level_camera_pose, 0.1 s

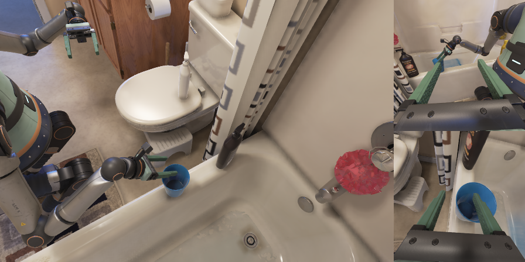R -8 806 365, 67 64 36, 55 -10 -83, 60. L -338 620 706, 34 7 -94, -94 -2 -34, 80. Camera 998, 10 84 54, 99 -12 0
R498702341567564536555490417060 L416655426534507406406498466080

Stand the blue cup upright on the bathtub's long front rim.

R494693339567565536555490417060
